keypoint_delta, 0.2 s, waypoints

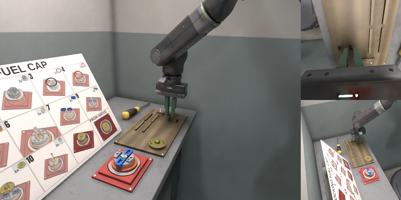R 84 308 681, 0 100 0, -92 0 39, 12. Base. Camera 344, 1 35 94, 100 -2 0

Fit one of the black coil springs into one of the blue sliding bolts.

R501511502 B500500500
